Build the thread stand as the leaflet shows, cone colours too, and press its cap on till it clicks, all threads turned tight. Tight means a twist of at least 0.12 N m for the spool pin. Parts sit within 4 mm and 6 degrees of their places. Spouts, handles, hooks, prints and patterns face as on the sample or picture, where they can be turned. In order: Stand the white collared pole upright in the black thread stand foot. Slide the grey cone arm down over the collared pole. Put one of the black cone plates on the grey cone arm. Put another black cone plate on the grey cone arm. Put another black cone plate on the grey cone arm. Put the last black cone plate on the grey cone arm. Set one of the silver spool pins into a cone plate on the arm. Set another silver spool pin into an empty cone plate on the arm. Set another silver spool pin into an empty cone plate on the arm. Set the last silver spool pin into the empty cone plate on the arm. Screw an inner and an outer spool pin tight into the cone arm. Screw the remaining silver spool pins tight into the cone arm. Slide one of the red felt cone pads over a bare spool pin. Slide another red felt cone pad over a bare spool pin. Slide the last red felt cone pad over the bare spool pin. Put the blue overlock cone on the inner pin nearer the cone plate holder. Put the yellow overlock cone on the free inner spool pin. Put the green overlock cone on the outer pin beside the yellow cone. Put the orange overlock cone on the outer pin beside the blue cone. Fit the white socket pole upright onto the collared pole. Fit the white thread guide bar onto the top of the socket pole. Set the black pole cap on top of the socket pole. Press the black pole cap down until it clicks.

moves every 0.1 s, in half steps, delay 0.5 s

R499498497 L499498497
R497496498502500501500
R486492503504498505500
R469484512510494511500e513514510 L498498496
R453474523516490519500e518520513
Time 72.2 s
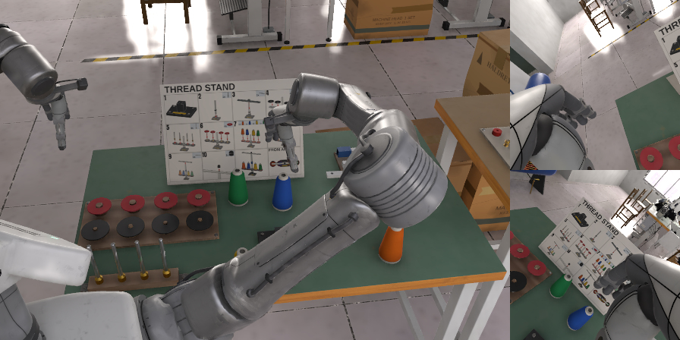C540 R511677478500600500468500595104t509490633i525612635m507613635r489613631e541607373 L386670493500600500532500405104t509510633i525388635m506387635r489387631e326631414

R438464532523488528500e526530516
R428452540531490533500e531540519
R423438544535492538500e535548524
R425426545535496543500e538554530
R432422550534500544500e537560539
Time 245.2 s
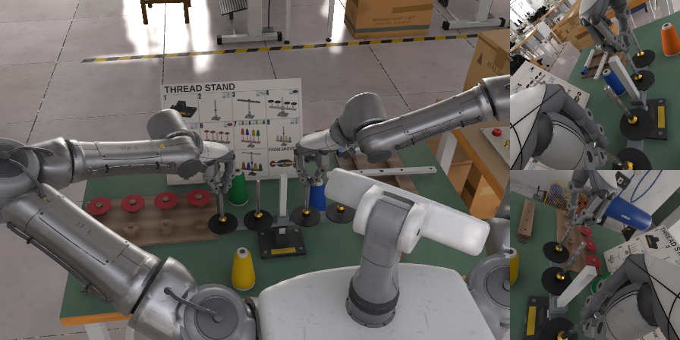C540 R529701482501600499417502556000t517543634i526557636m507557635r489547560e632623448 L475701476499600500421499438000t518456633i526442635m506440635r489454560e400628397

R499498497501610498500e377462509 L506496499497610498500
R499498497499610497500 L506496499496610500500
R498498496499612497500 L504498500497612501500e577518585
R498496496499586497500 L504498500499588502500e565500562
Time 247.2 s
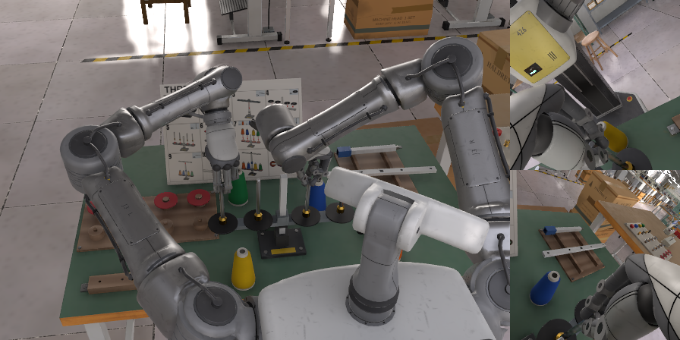C540 R528701482500600499584500554000t517543634i526556636m507557635r489547560e585614453 L476701477500600500474500597000t517456634i526442635m506441635r489454561e422648435

R501494498
hold
hold
R502494497
L505496496
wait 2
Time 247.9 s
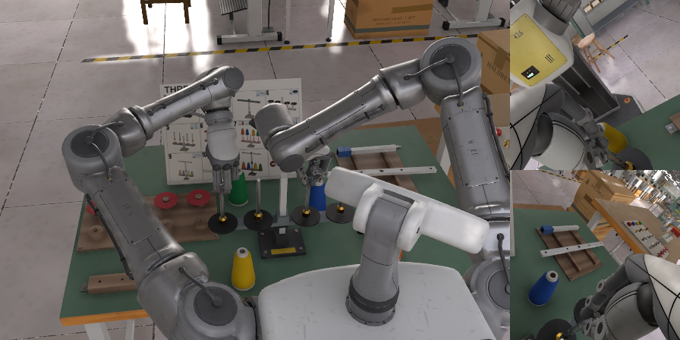C540 R528701482500600499584500554000t517543634i526557636m507557635r489547560e585614453 L476701477500600500475500597000t517456633i526442635m506441635r489454561e422648435

R503496499502506501500t501509497 L505494496500506500500t500494498e510496506
R503496499502508501500t500505498i499497498m500498498r500499502 L505494496500508500500t500497499i499501499m501501499r500501502e512494507
R504496498500498500500t499498499i500504499m500504499r500499505 L505494496500498500500t499504500i500495500m501496500r500501505
R502494497500480500500t498492501i499509500m500508500r500496508 L502496497500480500500t498509501i501492500m501493500r500500507
R502496497500444500500t498490501i499509500m500508500r500498506e540496499 L500498496502444501500t498510501i500492500m500493500r500501506
R504498498502410501500i499507500m500506500r500499506 L500498496502410501500r500501505
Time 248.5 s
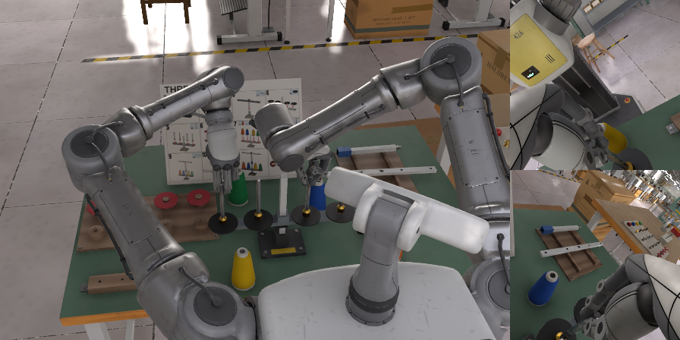C540 R528701482500600499585500553000t517543634i526557636m507558635r489547560e585614453 L476701477500600500476500597000t517456633i526442635m506441635r489454561e422647435

R505498496502394501500t499497500i500503500r500500504 L499498494500394500500t500502500r500502504e437486438
R507500497500390500500 L500498496501390498500r500501502
R507500497499390502500e619532501 L499498497501390498500e437478419
R507500497499390502500i500499500m500499500 L499498497501388498500
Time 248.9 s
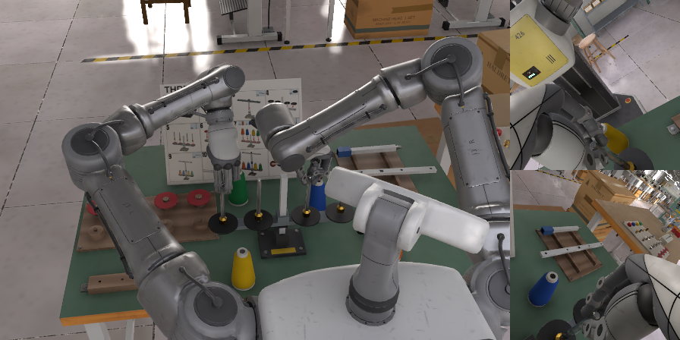C540 R528701482500600500579500561008t517539634i526563635m507564635r489544567e589614452 L476700477500600500467500594010t516462634i526436635m507436635r489455567e420646432

R507498497499390502500 L500496496503388499500e454464415
R507500500501392503500 L500498496503392499500
R507500500501402503500e571524480 L501496494504402498500e484452434
R504500500499412502500e537496478 L503498495504412498500
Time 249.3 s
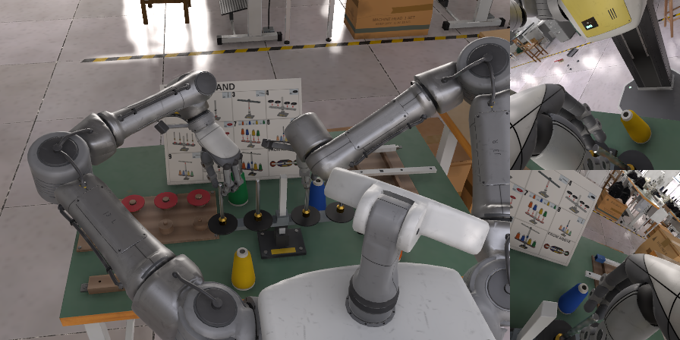C540 R528701482501600500514500599018t516534634i526568635m507568635r489544572e611617453 L476700476499600500410499544017t516466634i526433635m507432635r489457571e406642417

R502498501498418503500e510476480 L503496495503420499500
R502498501498426503500 L503498495503426499500
R502496504501432503500e503524514 L503498495503430499500
R501498503500430500500e516582538 L504498498503428499500
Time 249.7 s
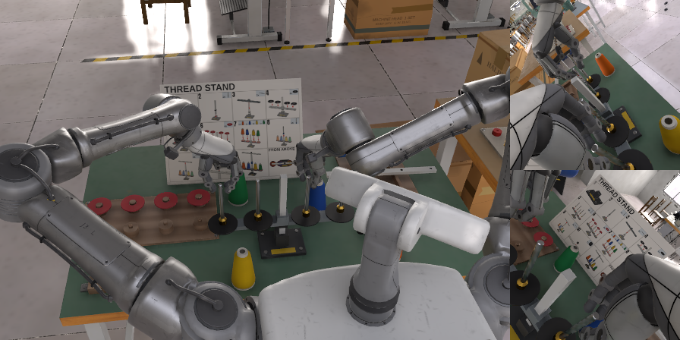C540 R529701482501600500439501579017t516534634i526567635m507567635r489544572e631624450 L475701476498600499406498466017t516466634i526432635m507432635r489456571e399633401

R503500502500418500500e507618554 L506500499503418499500e516496527
R503500499498404499500 L506500499503406499500
R501498498498396499500 L506496499502396501500
R499498497498392499500e424568552 L503496499500392500500e572466582
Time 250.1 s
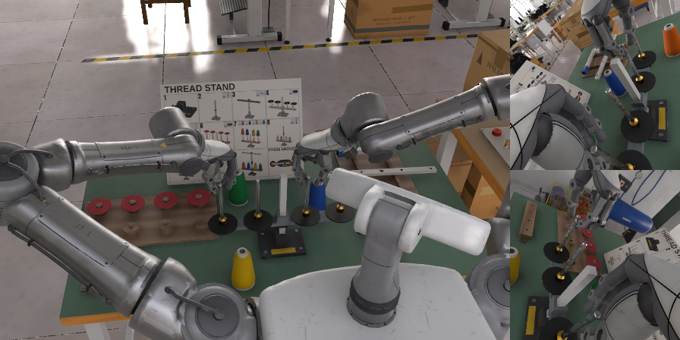C540 R529701482500600500405500532017t516534634i526567635m507567635r489544572e632622448 L476700475499600499441499419017t516466634i526432635m507432635r489456571e399628396

R500500500498388499500 L503498499499392502500
R498498499498388499500e391538539 L503498499499390502500e599458583
R498500499499390497500e383516529 L504498498500390504500
R498498499502396497500e390504519 L504498498500396504500
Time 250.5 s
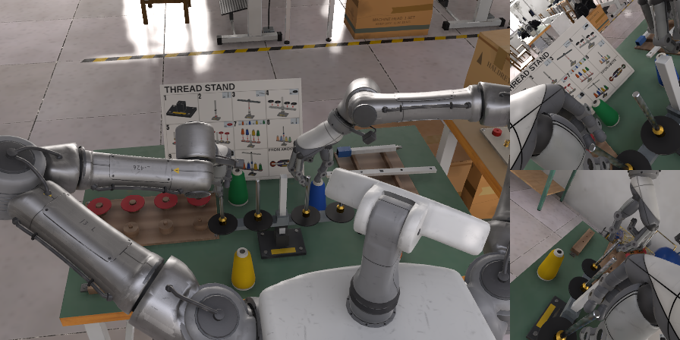C540 R529701483500600501405501469017t516534634i526567635m507567635r489544572e630643459 L476700476500600500501500400017t516466634i526433635m507432635r489456571e405626404

R499498497500432496500 L503498495498432503500
R501498498500472496500
L502498497499494502500
hold
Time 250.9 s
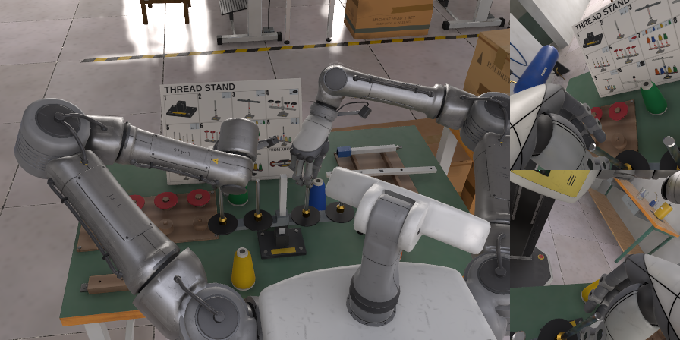C540 R529701483498600500458499409017t516534634i526567635m507567635r489544572e609651467 L477700476502600501574499432017t516466634i526432635m507432635r489456571e423618420

hold
R501500498 L501498498
hold
hold
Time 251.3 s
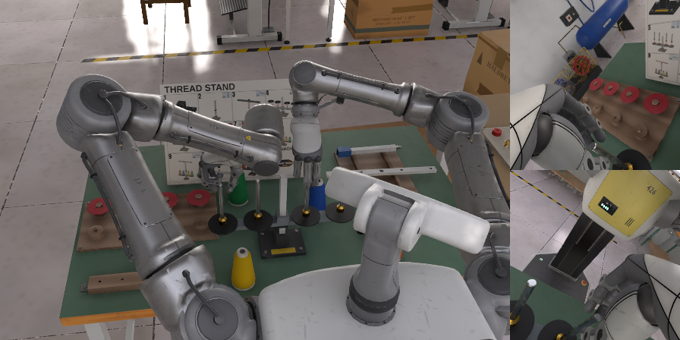C540 R528701483499600499498499400017t516534634i526567635m507567635r489544572e601652468 L477700476500600500594500466017t516466634i526432635m507432635r489456571e431616425

R501502498 L499498497
hold
hold
hold
R500496496500504500500t500502500i500497500m500498500 L500500500498504499500t500497500i500502500m500502500
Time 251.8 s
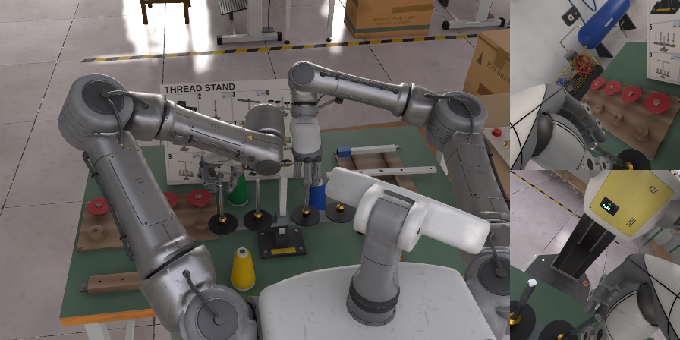C540 R528701483500600500498500400017t516534634i526567635m507567635r489544572e600652468 L477700476500600500594500467017t516466634i526432635m507432635r489456571e431616425

R500496496502506501500t501504500i500495500m500496500 L499502502498506499500t501496500i500504500m500504500
R499498497502506501500i500495500 L499502502500506500500t501496500m500504500
R501498498500506500500t501504500i500495500m500496500 L501500498500508500500t501496500i500504500m500504500
R501498498500508500500t501503500i500495500m500496500 L502498497500508500500t501496500i500504500m500504500
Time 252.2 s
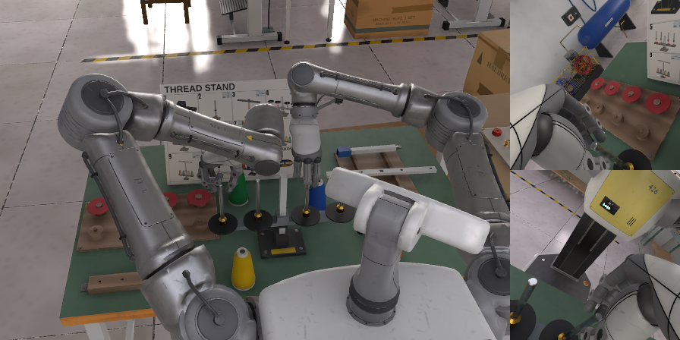C540 R528701483500600500498500400017t516534634i526567635m507567635r489544572e600652468 L477700476500600500594500467017t516466634i526432635m507432635r489456571e431616425

R501498498500508500500t501503500i500495500m500496500 L502498497501506498500i500504500m500505500
R502498497500506500500t501503500i500495500m500496500 L501498498501506498500t501496500i500504500m501500500
R501498498500508500500t501504500i500499499m500501500 L501498498500508500500t500501500i500504500m500499500
R501500498500508500500t500503499i499498499m500499499r500500499 L501498498502508501500i500505500
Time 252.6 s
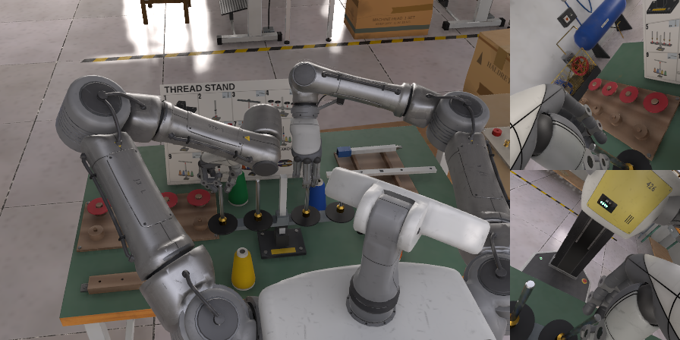C540 R528701483500600500494500400009t516537634i526562635m507563635r489544572e601652468 L476701476500600499593500463009t517462634i526436635m507436635r489456571e430617425

R501500498499516502500t500507497i499497498m500497498r500500497e511496497 L501498498502516501500t500497499i499500500m500503499
R502498497500550500500t500506497m500496498 L499498497500550500500t501492498i499501499m500505498r500500498
R503498495502588501500t500506498i499496499r500500497e582484482 L498498496498588499500t501488496i499502498m500507497r500500497e424524451
R505498496502608501500t500506498m500496498r500500497 L499498494501608498500t501490497i499505498r500500497
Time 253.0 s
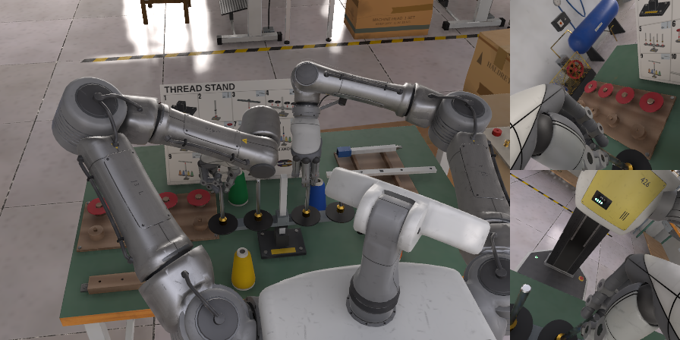C540 R528701483500600500488500401002t517540634i526557636m507560635r489544572e603652467 L477701476501600500591499458003t517459634i526441635m507438636r489456571e428617424

R505498496501612503500t500507498i499496499r500500497e598464464 L499498494501610498500t500491497i499504498r500500497
R502498497501612503500t500508497i499496498m499495498r500500497 L496500495501610498500t500491497r500500497e417542421
R502498497501608503500t500509497r500501497 L497498498501610498500t500491497r500500497
R502498497501596503500t500509498m499494498r500501497 L497498498501598498500t500491497r500500497
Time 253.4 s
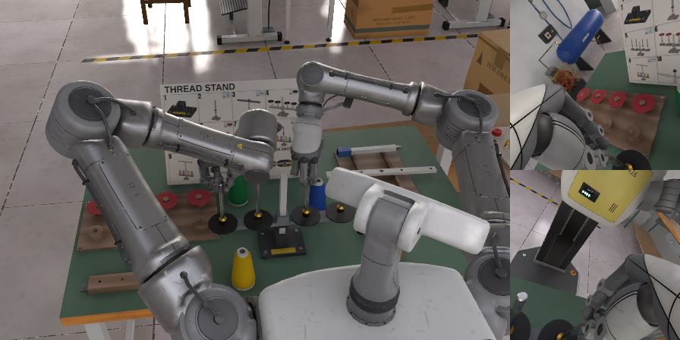C540 R528701483501600500462501408000t517542633i526557635m507560635r489544569e612649465 L476701477500600499576500435001t517457634i525442635m507439635r489456570e420620418

R502498497501584503500t500508498r500501497e516418456 L497498498501584498500t500491497i499502499r500499497
R502498497501578503500t500508497i499496498m500496498r500501497e492404455 L498498499499578497500t500491497r500499497
R501498494502574501500t500508497i498495498m500496498 L497498501499574497500t500491497r500499497
R501498494502570501500e501486491 L498498503501570498500t500491497r500499498
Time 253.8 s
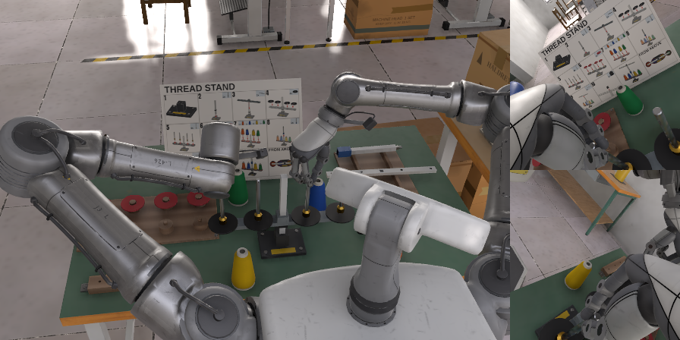C540 R529701483501600500406501466000t517542633i526555635m507560635r489544565e631638456 L476701476499600499505499400000t517457634i525444634m507439635r489456566e402627402

R501498494502570501500t500508497r500501499 L501498503501568498500t500491497m499507497e500518519
R501498498502578501500t500508497 L503498502498576499500t500492497r500498499e492554535
R499498497502586501500t500507497i499494498 L500498500498588499500t499492497e497572555
R497498498502596501500t500507498 L498498499498598499500t499492497
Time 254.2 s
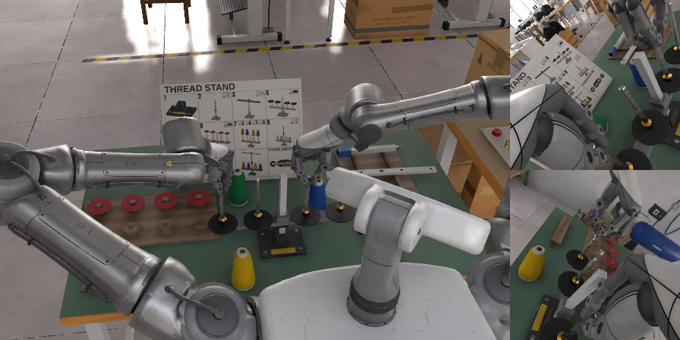C540 R529701482501600500404501527000t517544633i526556635m506559635r489545561e631620447 L475701476499600499444499417000t517456634i525443634m507439635r489455562e399628396

R497498498502604501500 L501498498498604499500t499492497
R498498496500610500500e391470517 L506498499497610498500t499492497
R499498497500610500500 L504498500497612498500t499492497
R499498497501610498500e377470502 L504498500497612501500t499492497e570526592
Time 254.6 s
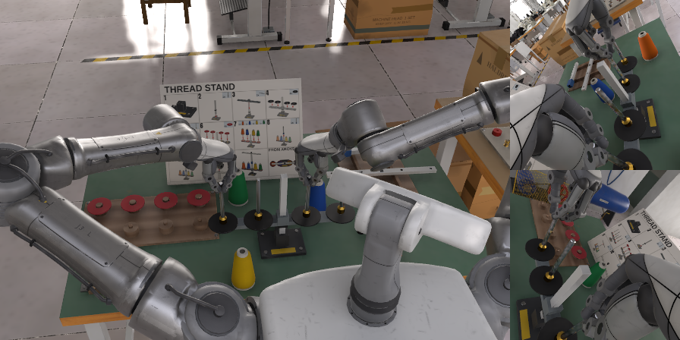C540 R529701482501600500433501574000t518544633i525557635m506559635r489546560e629622450 L475701476499600500409499458000t517456634i525443634m506439635r489454560e398637402

R499498497499612497500t500508497 L506498499499612502500t499491497
R500496496498586499500 L506496499499588502500t499492497e566502564
R500496496498542499500 L506496499497542501500t498492497
L507496497499512502500t498491497
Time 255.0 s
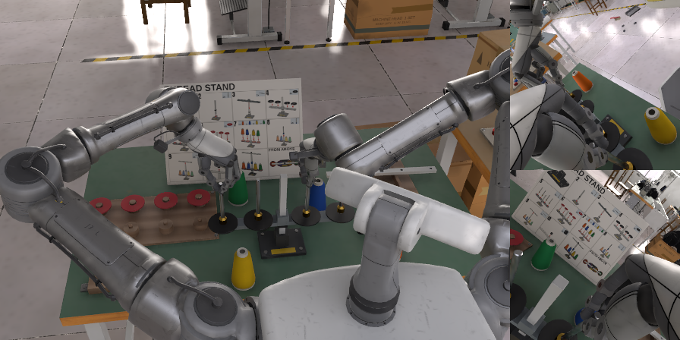C540 R528701482499600500504500600000t517543633i526555635m506559635r489546560e609617453 L475701477500600501406500534000t517457634i525443634m506439635r489453560e406646419

Lt498491497
Lt498491497
Lt498491497i500502500
Lt498491497
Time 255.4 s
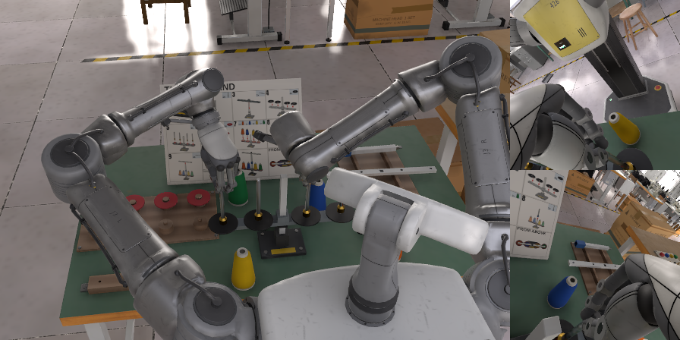C540 R528701482499600500566500575000t517544633i526555635m506559635r489546560e592614453 L475701477501600500449500586000t517457633i525443634m506439635r489453560e417647431

R503496499 Lt498491497
Lt498491497
Lt497491497
Lt497491497
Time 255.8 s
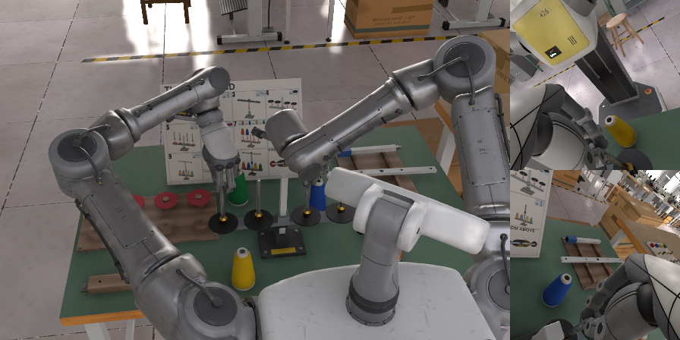C540 R528701482500600500567500574000t518544633i526555635m506560635r489546560e591614453 L475701477501600500451500587000t517457634i525443635m506439635r489453560e418647431

Lt497491497
R504496498500504500500 L504498498499502502500t497491497
R504494498500516500500 L504498498499516502500t497491497
R504494498501530498500 L504498498502530501500t497491497
R504496498501534498500 L503500499502534501500t497491497
R502496497500532500500 L504498498500530500500t497492497
R504496498500520500500t500506498i499498499 L504498498500518500500t497492497
Rt500504499i499498500m501496499 Lt496492497
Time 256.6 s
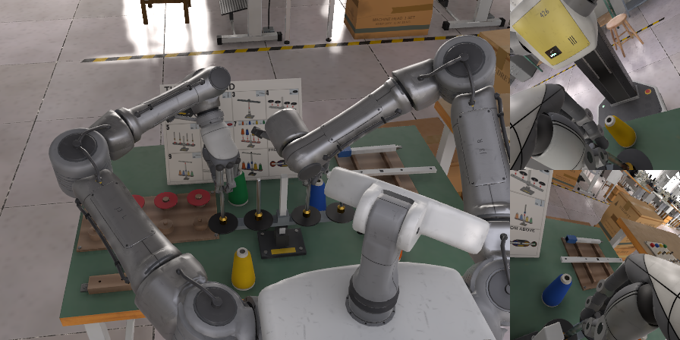C540 R528701482500600500569500572000t518544633i526555635m506560635r489546560e590614453 L475701477500600499453501588000t517456634i525443635m506439635r489453560e419647432

Rt500504499r500500501 Lt496492497
Rt500506498i499498499m500496498 L502500497499500502500t496492497
Rt500506498 Lt496492497i500501499
Rt500507498i499497499m500495498 L503498499t496492497
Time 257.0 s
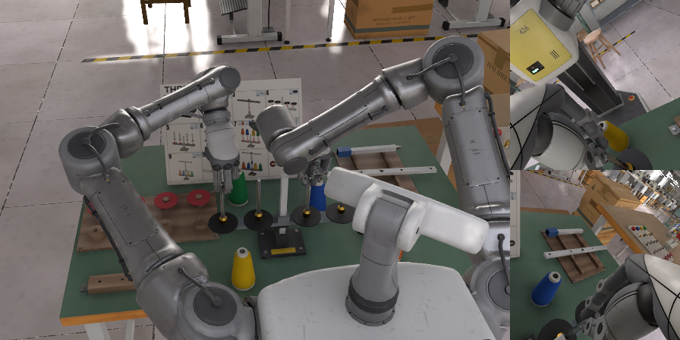C540 R528701482500600500584500554000t518544633i526554634m506559635r489546560e585614452 L476701477500600500474500596000t517456634i525443635m506439635r489453560e422648435

Rt500507498m500495498 Lt497494498m500505498
R504498498502506501500t500503499i499500500m500498499r500499502 L504498498502506501500t499498499i500501500m500502499e509496505
R504500498502510501500t499496500i501508501m500504499r500498506 L504498498502510501500t500501500i500500501m500499500
R504500498500500500500t498491501i500511501m500507500r500497508 L504498498500500500500i500499500
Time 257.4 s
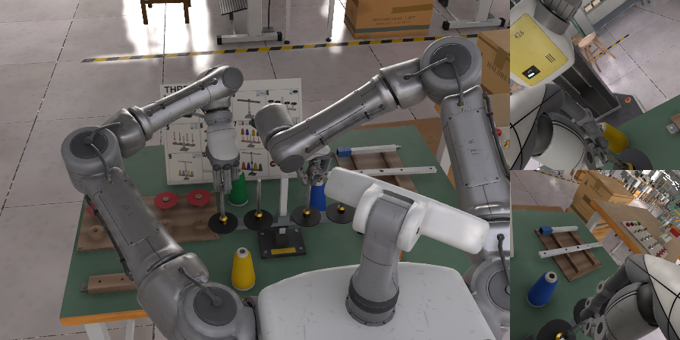C540 R528701482500600500585500553000t517543633i525554635m506559635r489546561e585614452 L476701477500600499475500597000t517456634i525443635m506439635r489453560e422648435

R506498499500480500500t498491501i501514501m501507500r500498507 L504498498500480500500t500501500m500499500
R504498498499442502500i500509500m501505501r500499505e544498501 L502498497500444500500i500498500m500499500
R504498498499408502500i500503500m500502500 L500498496502410501500t500503500i500496500m500497500
R505498496500394500500 L500498496503392499500t499506500i500491500m500494500r500501503e436484437
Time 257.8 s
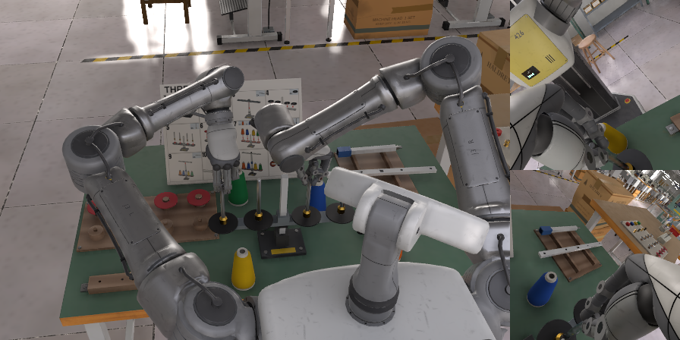C540 R528701482500600501586500551000t517543634i525554635m506560635r489546562e585614452 L476701477499600500478500597000t517457634i526443635m506439635r489453560e423647435

R505498496502392501500e608522503 L500496496501390498500t499506500r500503506
R504498498501390503500 L500496496501390498500i500495501m500498500r500503507
R504500498499388502500e623540496 L500498496501390498500r500502507
R506500499499390502500 L500498496503390499500
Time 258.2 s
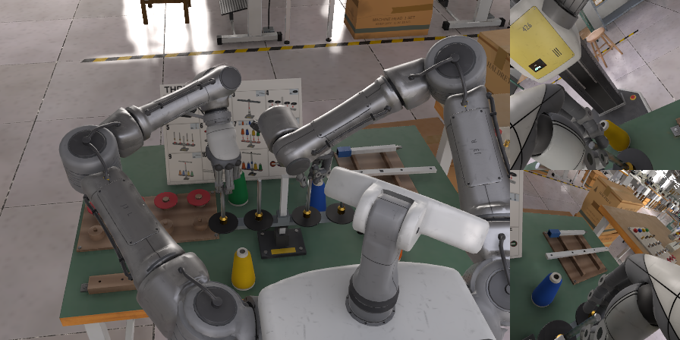C540 R528701482500600500568500573017t516534634i526568636m507567636r489543571e594613452 L476701477499600500452500588004t517459634i526441635m506437635r489453560e417647430

R506498499501392503500e598536483 L500498496503392499500t500501501r500500503e467458421
R506498499501402503500 L502498497504402498500e485450437
R506498499499412502500e539498479 L503496495504412498500r500500501
R503498502499418502500e512480481 L503496495503420499500
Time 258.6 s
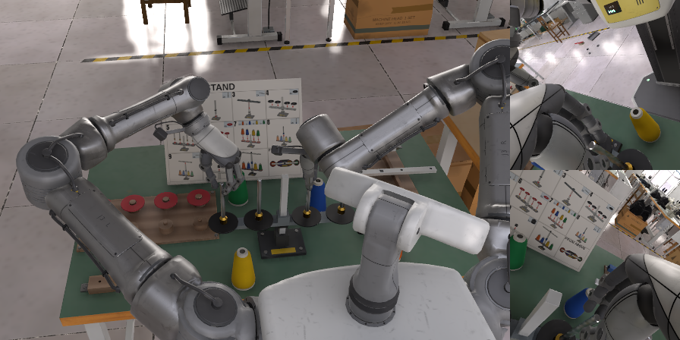C540 R529701482501600500494500600017t516534634i526567636m507568635r489543571e617619452 L476701477498600499403498525016t516465634i526433635m506432635r489456567e403641413

R501496503501426503500 L503498495503428499500
R501496503501432503500e501516510 L503498495503432499500
R499498502499432502500e514572534 L505498496503430499500e505496508
R502500501498420499500e511614554 L506498499503420499500
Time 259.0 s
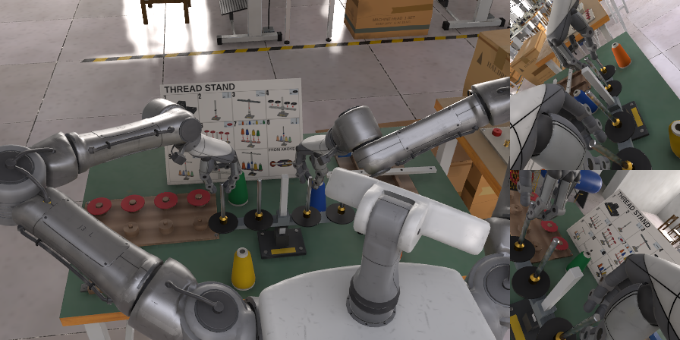C540 R529701481502600500427501568017t516534634i526567636m507568635r489543571e632622448 L475701477499600499413498451017t516466635i526433636m506433635r489456571e399632399

R504500500498406499500 L507498500502408501500
R503498499498396499500 L504500500502398501500
R499498497500392500500 L503498499502394501500e569468578
R499498497498390499500 L504498498500390500500
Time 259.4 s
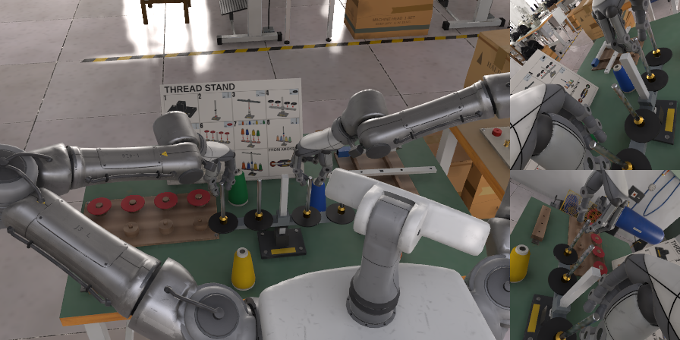C540 R529701482500600501402500521017t516534634i526567636m507568635r489543571e633626450 L476701476499600499451499413017t516466635i526433636m506433635r489457571e399629397

R499500497498390499500e393536540 L504496498499390502500
R498500499499388497500 L504498498498390503500
R498498499502392497500e386508521 L504498498498392503500e599472568
R498500499500426496500 L502498497498426503500
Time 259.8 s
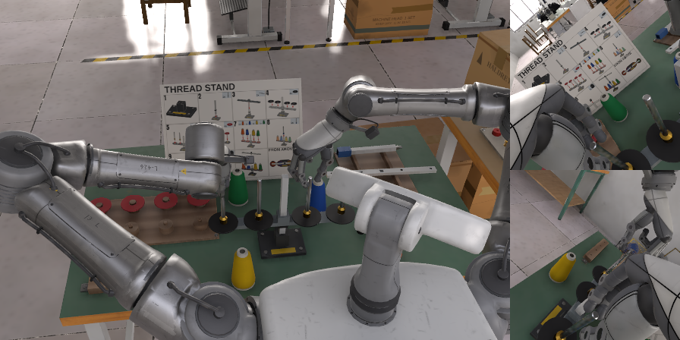C540 R529701483500600501412500452017t516534634i526567636m507568635r489543571e626646461 L476701476501600500518500402017t516466635i526433636m506433635r489457571e408626409

R501498498500470496500 L503496495498470503500
R502498497502494497500
L502498497499500502500
Rt500502500i500498500m500499500 Lt500498500i500502500m500501500
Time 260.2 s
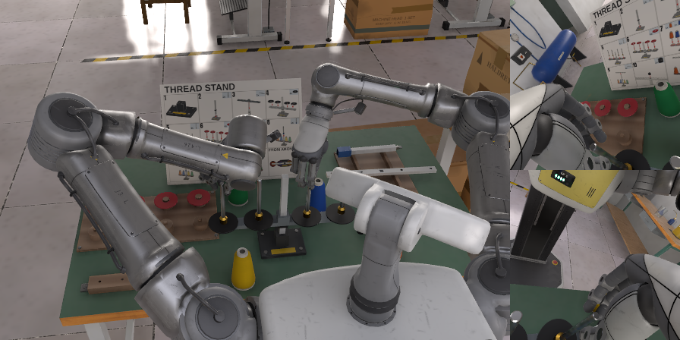C540 R529701483498600500474500403017t516534634i526567636m507568635r489543571e605651467 L477701476501600501584499446017t516466635i526433636m506433635r489457571e426619423

R500500500501502498500t501505500i500494500m500496500 L500500500500502500500t501494500i500505500m500504500
R497500501501504498500t501506500i500494500m500495500 L498500499500506500500i500506500m500505500
R498500499501506498500t501505500i500493500m500495500 L497500498500506500500t501494500i500506500m500505500
R501498498500508500500t501505500i500498499m500495500 L499500497500506500500t501495500i500506500m500505500
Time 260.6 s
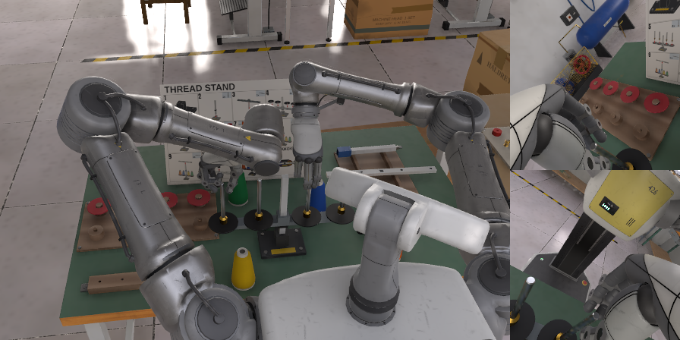C540 R529701483499600500497500400017t516534634i526567636m507568635r489543571e601651468 L477701476500600500594500467017t516466635i526433636m506433635r489457571e430618425

R503498499500508500500t501505500m500495500 L501498498500508500500t500499500i500506500m500505500
R501498498500508500500t501505500m500498500 L501498498500508500500i500504499m500505500
R501498498500506500500t500502499i499498500m500498499 L501498498500506500500t501495498i499502499m500501499
R502500497500506500500t500506497i499495499m500497498r500501498 L502498497500506500500t501489496i499502498m500501498r500500498
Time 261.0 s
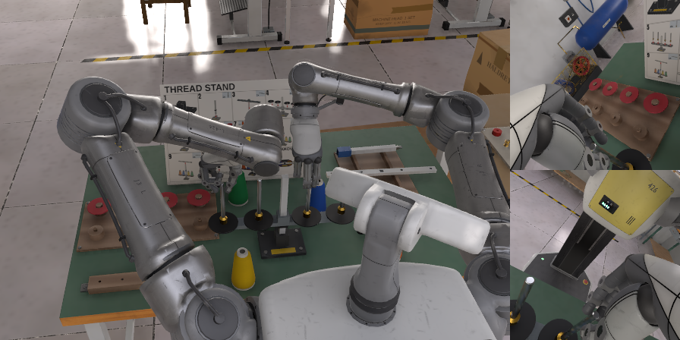C540 R528701483500600500495500400008t517539635i526562636m507563635r489543571e601651468 L477701476500600500593500464007t517461635i526438636m506437635r489457571e429618425

R502500497500508500500t500507497i499494499m500496498r500500497 L502498497500508500500t501488496m500501498r500500497
R501498498502512501500t501507497r500500497e508494498 L501498498500512500500t501490498i499504499m500503499r500500497
R501498498502544501500t501507498r500500497 L499498497500542500500t501491498m500503499r500500497
R504498498502584501500t501508497m500496498r500500497e575486485 L498498496500582500500t501490497i498506498m500504498r500500497
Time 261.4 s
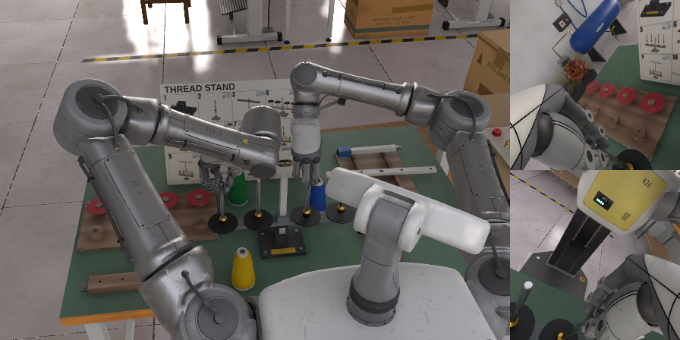C540 R528701483501600500490500401002t517543635i526561635m507560636r489543571e602651467 L476701476500600500591500459002t517460635i526443636m506442636r489457571e428618424

R505498496500604500500t501509497i499496498r500500497 L499498494501606498500t501490496r500500497e412534434
R503498495501610503500t501510497i499495498m500495498r500500497 L499498494501610498500t501489496m500505498r500499497
R503498495501612503500t501510497r500501497e590452457 L498498496501612498500t501490496r500499497
R502498497501610503500t501510497r500501497 L498498496499612497500t501490497r500499497
